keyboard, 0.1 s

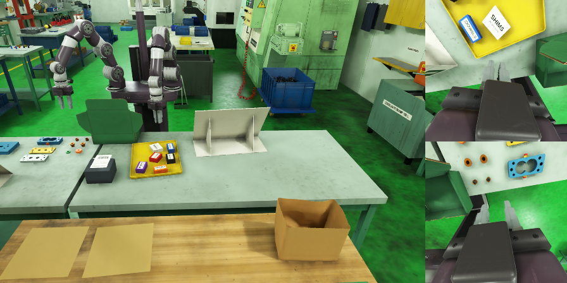R -846 633 1520, 0 100 -6, -100 0 -7, 36. L -303 689 1469, 3 100 -9, -93 6 37, 13. Base. Camera 1695, 1 49 87, 100 -2 0

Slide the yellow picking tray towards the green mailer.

L> d4 f13 s1 i2 e9 l2 z9
